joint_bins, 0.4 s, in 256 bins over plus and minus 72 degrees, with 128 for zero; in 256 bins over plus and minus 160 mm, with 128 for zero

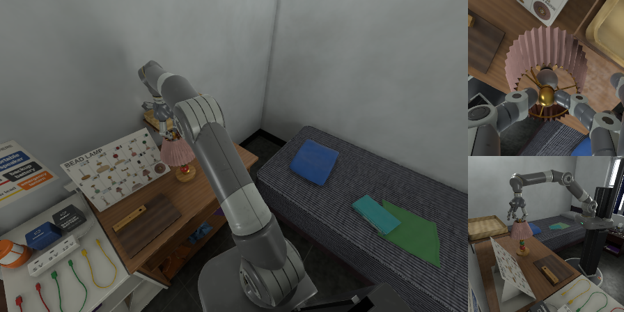R joints -9 46 0 53 -29 96 18, 755 109 1100, 0 0 -100, 79 -62 0, 21, tips 0 -23 175, 30 94 176, 0 21 178, -30 95 176. Torso joints 780. Base. Camera 12 122 1649, 62 -29 -73, -43 -90 0

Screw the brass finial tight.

128 128 128 128 128 128 128 54 128 126 128 128 148 117 128 132 129 128 145 118 128 128 128 128
